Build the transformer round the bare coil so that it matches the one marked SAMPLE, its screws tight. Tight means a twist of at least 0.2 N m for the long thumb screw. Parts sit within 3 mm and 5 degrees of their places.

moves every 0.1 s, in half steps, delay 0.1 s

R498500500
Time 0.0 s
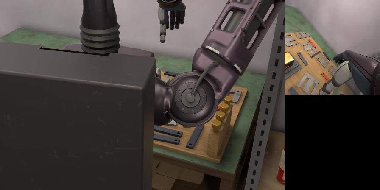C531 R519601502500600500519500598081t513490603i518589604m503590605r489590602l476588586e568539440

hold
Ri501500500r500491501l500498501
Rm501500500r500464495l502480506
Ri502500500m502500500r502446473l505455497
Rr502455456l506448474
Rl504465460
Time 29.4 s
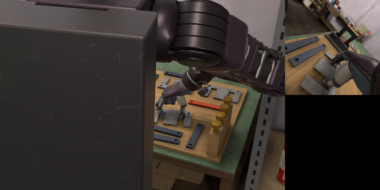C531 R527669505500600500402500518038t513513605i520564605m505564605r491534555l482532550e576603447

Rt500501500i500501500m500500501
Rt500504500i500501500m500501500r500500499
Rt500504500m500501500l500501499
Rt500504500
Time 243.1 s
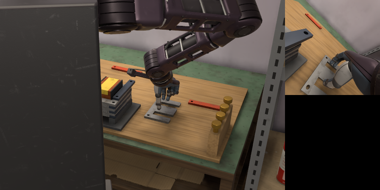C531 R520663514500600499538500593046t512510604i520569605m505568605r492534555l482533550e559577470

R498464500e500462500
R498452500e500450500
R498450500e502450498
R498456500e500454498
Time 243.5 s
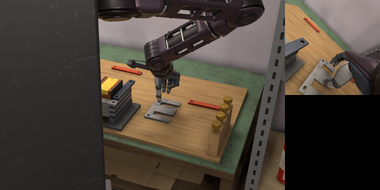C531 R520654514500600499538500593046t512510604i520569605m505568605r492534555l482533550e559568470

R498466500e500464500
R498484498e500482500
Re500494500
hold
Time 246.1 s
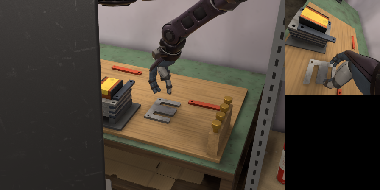C531 R519653515524594474437535569046t512510604i520569605m505568605r492534555l482533550e557558476

R498504498496462496500e494510508
R496506498496450496500
R496508496496436496500
R496506496500440498500
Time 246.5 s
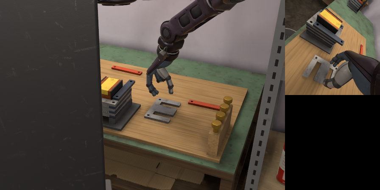C531 R519654515533592480420538547046t512510604i520569605m505568605r492534555l482533550e556559477

R496504496502454500500
R498502496500462500500
R498502496500464502500
R498504498500464504500
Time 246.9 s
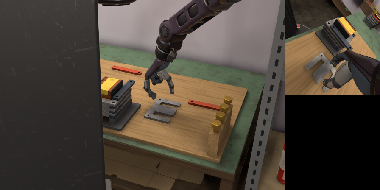C531 R519655515538592493409538517046t512510604i520569605m505568605r492534555l482533550e554560479

R498504498502464504500
R498502498502462506500
R500502498500462506500
R500504498500464506500
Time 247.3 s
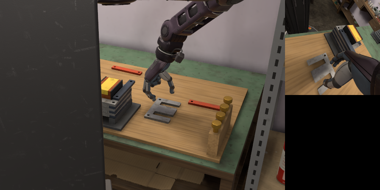C531 R519657515534594505407534488046t512510604i520569605m505568605r492534555l482533550e554561480

R498502498500464508500
R498502496498464508500e494506508
R500502498496464508500
R502504500493452512500
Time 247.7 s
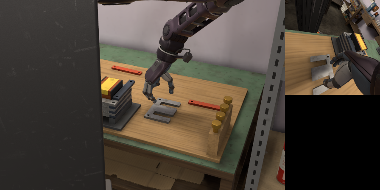C531 R519657514527596511410529467046t512510604i520569605m505568605r492534555l482533550e553562480

R502506500491438518500
R502506498487432519500
R500506500483432517500e464522534
R500508502483438515500
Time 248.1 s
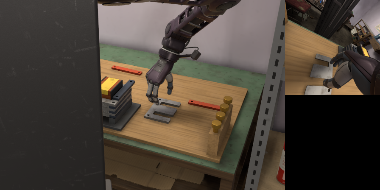C531 R520659514510599511431515429046t512510604i520569605m505568605r492534555l482533550e549566484

R500506502483446511500e456518540
R500504500488462507500
R498502502492474504500
hold
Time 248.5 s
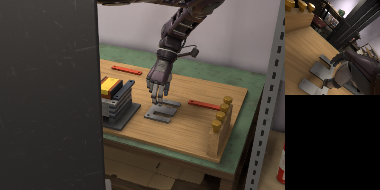C531 R519660515499600501461501408046t512510604i520569605m505568605r492534555l482533550e540570492

R500500498498496500500
hold
hold
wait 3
R498510498500500498500
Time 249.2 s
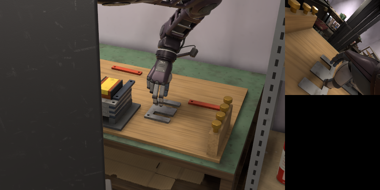C531 R519660515499600500463500407046t512510604i520569605m505568605r492534555l482533550e539571492

R496522496
R496534494
R498536496
R498528498502500498500
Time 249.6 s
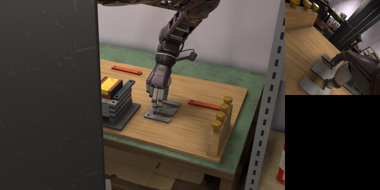C531 R519666514500600500462500407046t512510604i520569605m505568605r492534555l482533550e536576493

R498516498
R498506498
R498502498500500500500
hold
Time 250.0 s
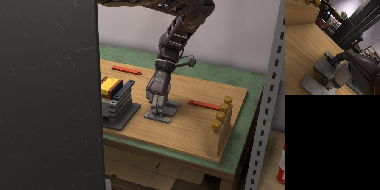C531 R519669514500600501462501407046t512510604i520568605m505568605r492534555l482533550e535577493

hold
Rt500505500i500495500m500495500
hold
Rt500505500
Rt500499500i499495500m500495500
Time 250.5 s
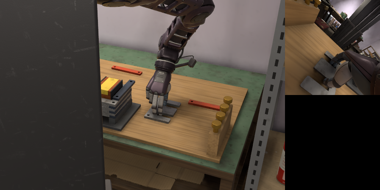C531 R519669514500600500463500407041t513512604i520567605m505566605r492534555l482533550e535577493

Rt500499500i499495500m500495500
Rm500500501
Ri500494500m500501500
Ri500494500
Ri500494500
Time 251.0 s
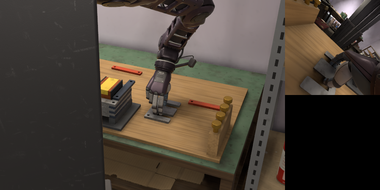C531 R519669514500600500462500407040t512512604i520564606m505564605r492534555l482533550e535577493

Ri500493499
Ri500492499
Ri500494499
Rt500503500i499496499m500499500r500500499l500500499
hold
Rr500500498
Rl500500499
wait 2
R500510502t501510499i499492499m500495499
R500518502t502523495i499485497m500489497r500501498l500501498
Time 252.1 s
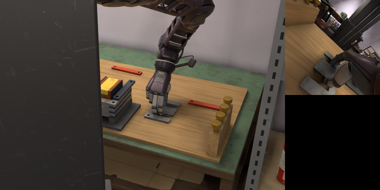C531 R519669514500600500462500407038t512512605i520563606m505564605r492534553l482533549e535577493

R500518500t503535488i498479494m499483494r500500498l501500498
Rt504537487i498479494m499484494r500500498l501501498
Rt504537487i497478494m499483494r500500498l501501498
Rr500500498l500500498
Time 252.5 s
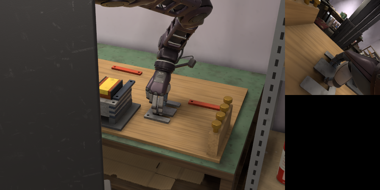C531 R519669514500600500462500407034t513515604i521562605m505561605r492534551l483533547e534578493

Rt504537486i497477494m500482494r500500498l500500498
R500510502r500500498l500500498
R500502502
R500496502
R500490502m499481493r499501499l500501499e506486502
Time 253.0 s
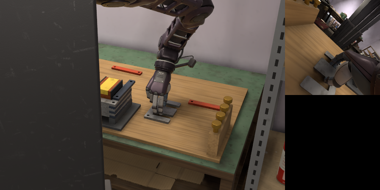C531 R519669514500600500462500407034t513515604i520561606m506562605r492534549l482534544e535577493

R496484502
R488476499
R478460499
R468438500m499482493r500501499
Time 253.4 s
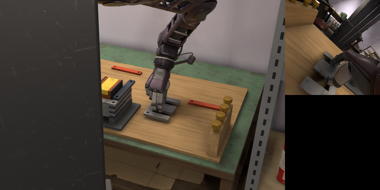C531 R517664514500600501463501407034t512515604i520561606m506561605r491535548l482535543e537573493

R458418500
R450404501e520444503
R438406502e507448510
R426416504e489450523
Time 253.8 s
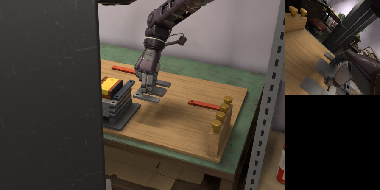C531 R507646515500600501463501407034t512515604i520561606m506561605r491536547l482535543e541562494

R412440503e470466532
R397460506e456484536
R387480506e442498541
R382492505e429508542
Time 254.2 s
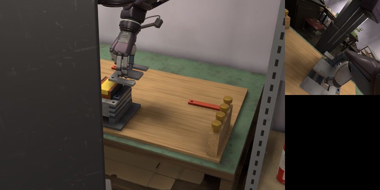C531 R486637516501600501463501407034t512515604i520561606m506561605r491536547l482535543e532557501

R381504507e422518540
R389514506e416522535
R406526503
R428534500
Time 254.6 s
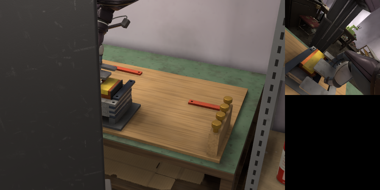C531 R463641518501600500463500407034t512515604i520561606m506561605r491536547l482535543e514562509

R458536496
R482532493
R500520492
R506510492
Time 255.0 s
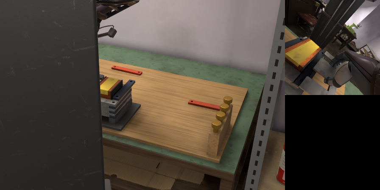C531 R458648517500600500463500407034t512515604i520561606m506561605r491536547l482535543e509568509

R506502494
hold
hold
hold
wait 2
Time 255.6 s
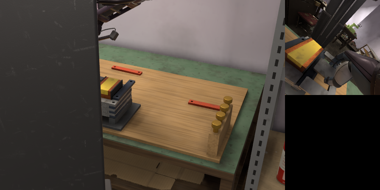C531 R459648517500600500462500407034t512515604i520561606m506561605r491536547l482535543e510568509

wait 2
R502498498498500498500
R506500496496500496500
R517498491498500496500
R527496486
R531496484e528486496
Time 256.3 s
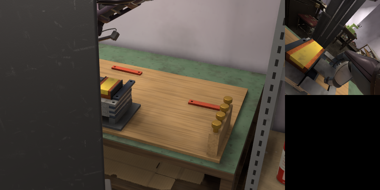C531 R461649516502600499462500407034t512515604i520561606m506561605r491536547l482535543e512568508

R529498486
R519496489
R510496493
R504498496
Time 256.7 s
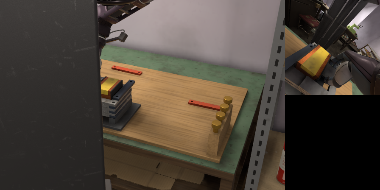C531 R467649514502600499462500407034t512515604i520561606m506561605r491536547l482535543e516566507

R500502498
hold
hold
R498496498
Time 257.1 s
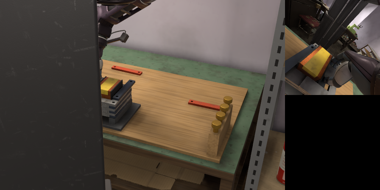C531 R467649513502600499462500407034t512515604i520561606m506561605r491536547l482535543e516567507

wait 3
R498500498t504533489i498481494m499485494
Rt501514497i499492498m499493498
Rt500499500i500501500m500501500
Rt500497500i500503500m500503500
R500500498t500496500i500505500m501505500
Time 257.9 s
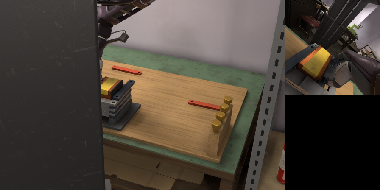C531 R467649513502600499462500407038t512512605i520562606m505563605r491536547l482535543e516567507

Rt500494500i500509500m500509500r500500502l500499501
Rt500496500i500508499m500506500r500499503l500498505
Rt500499500i500507499m500502500r500499506
Rt500502500i500502499m500501500r500499505l500499503
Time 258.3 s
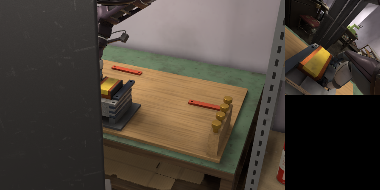C531 R467649514502600499462500407049t512508605i520571605m506568605r492535550l482533547e516567507

Ri500498500r500500503l500500501
R498498498r500500502l501500501
R498488498502500502500m499501500r500500502
R496476502502498504500l501500501
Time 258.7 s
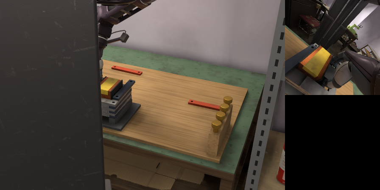C531 R467648513502600499462500407047t512510605i520569605m506569605r492534554l482533548e517566507

R483476521l500500502
R465486544r500499501
R453498555m501500500
R449504549502500500500
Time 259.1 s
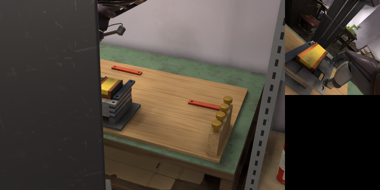C531 R461645521500600499463500407047t512510605i520569605m505569605r492534556l482533550e510567509

R466516530e450516507
R487530509e470518500
R512526495
R531512486
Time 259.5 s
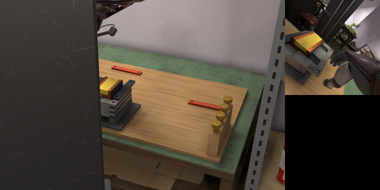C531 R458650525500600500463500407047t512510605i520569605m506569605r492533556l482533550e503571509

R541502482
R539498482
R529498486
R519498489
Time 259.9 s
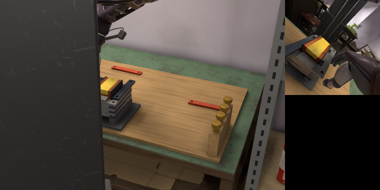C531 R466650522500600501463501407047t512510605i520569605m506569605r492533556l482533550e511569508

hold
hold
R492496502
R482492505
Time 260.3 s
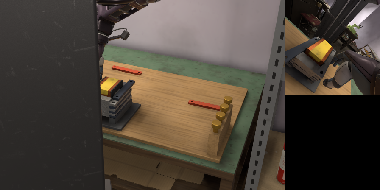C531 R467650522500600501463501407047t512510605i520569605m506569605r492533556l482533550e512569508

R476478507
R473464508e487478509
R482470505e492480508
hold
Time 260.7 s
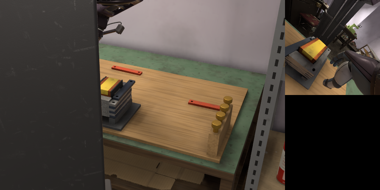C531 R462645524500600501463501407047t512510605i520569605m506569605r492533556l482533550e509567509

R498498498
hold
hold
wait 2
R506492496502508498500t500505500i500495500m500495500
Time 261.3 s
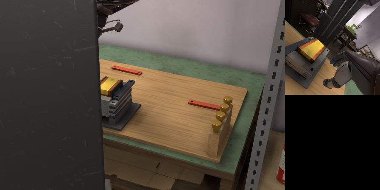C531 R462645524500600500463501407047t512510605i520569605m506569605r492533556l482533550e509566509

R516484497506518496500
R534476496512532495500t500505500i500495500m500495500
R548470495515544491500t500504500i500495500m500495500
R560468493517556487500t500504500i500495500m500495500e582448473
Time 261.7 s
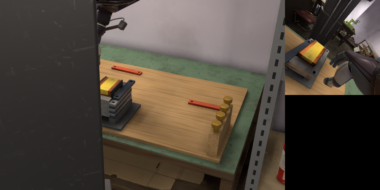C531 R466642524503600505452506413038t512514605i520564605m506564605r492533556l482533550e516562508

R567472492517566483500t500504500
R569478492515570483500t501508499i499497500m499496499r500500499l500500499
R568488494513570481500t500502500i500499500m500499500r500501500l501500500e571476454
R570498496509570480500e563496452
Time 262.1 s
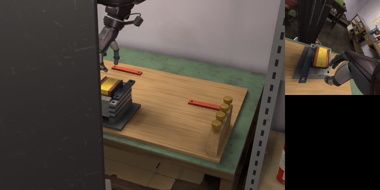C531 R483636523521597512417524450026t513520604i520559605m505559605r492533555l482533550e537551498

R572510496505572482500i500501500e555508453
R574526498503572484500i500501500m500501500
R574544498501572486500e536522462
R574554500501570490500e528526468
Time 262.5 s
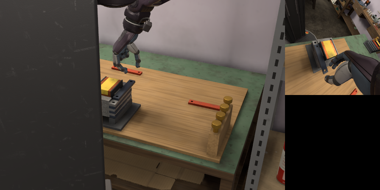C531 R497639522535594502407535493027t513519605i520559605m506559605r492534556l483533550e545552491

R576562498498570494500
R576554498500570498500
R576544498502572502500
R578528496506570504500
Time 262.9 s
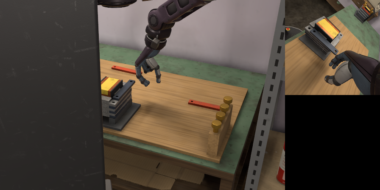C531 R516652522534592480420539545028t513519605i520560605m505560605r492534556l483533550e552558483

R580518497508570506500
R580512495512572509500
R576510494514570509500
R562506496514556505500
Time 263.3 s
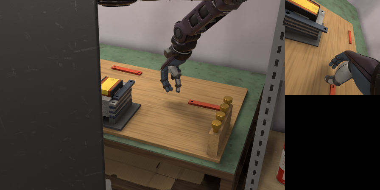C531 R532656521515595472452532582028t513519605i520560605m505560605r492534556l483533550e559559472

R546506497514542503500
R538506496512536503500
R536504496512536503500
R536504496512536501500
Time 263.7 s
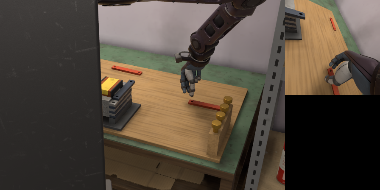C531 R541657521505597477477523594028t513519605i520560605m505560605r492534556l483533550e561559468

R536506496514536501500
R536506496514536501500
R536506496514536499500
R542506494516540497500
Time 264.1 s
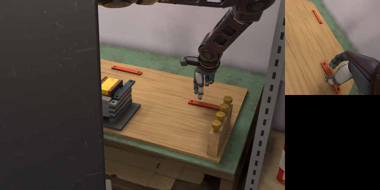C531 R550659520499599486502514599028t513519605i520560605m505560605r492534556l483533550e563560463

R546506495518544495500
R538504498516538497500
R524502499510526497500
R510500499504512498500
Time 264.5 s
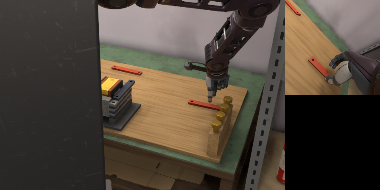C531 R559660520499600498533502594028t513519605i520560605m505560605r492534556l483533550e563562460

R502500500502504498500
hold
hold
hold
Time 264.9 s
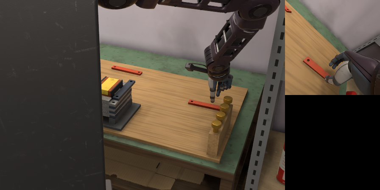C531 R561660520500600500536500593028t513519605i520560605m505560605r492534556l483533550e563562460

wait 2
R496510500
R496522500500500498500
R496532500500500496500
R496536500500500496500
